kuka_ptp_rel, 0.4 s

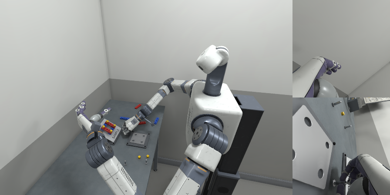R joints 62 53 -93 114 18 -30 14, 538 -120 17, 56 -6 -82, 29 95 13, 0, tips 18 36 106, 19 56 108, 6 43 74, -10 40 66, -22 39 59. L joints 29 39 1 114 97 -44 58, 542 188 426, 3 -99 13, -99 -5 -14, 96, tips 15 12 123, 21 -106 124, 4 -106 125, -13 -107 122, -28 -104 102. Torso joints 771. Camera 204 693 784, 19 -86 -48, -97 -22 0

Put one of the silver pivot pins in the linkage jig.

R: PTP_REL {A1 2.19, A2 0.58, A3 -0.12, A4 2.61, A5 2.25, A6 -1.77, A7 -0.85}
R: SET_thumb({thumb_x 0.9, thumb_y 3.2, thumb_z -1.9})
R: SET_index({index_x 0.6, index_y -3.7, index_z -1.1})
R: SET_middle({middle_x 0.2, middle_y -0.3, middle_z -4.3})
R: SET_ring({ring_x 0.1, ring_y -0.5, ring_z -4.1})
R: SET_little({little_x 0.8, little_y 1.1, little_z -3.6})
L: PTP_REL {A1 -0.05, A2 0.03, A3 0.06, A4 0.06, A5 0.03, A6 0.00, A7 0.02}
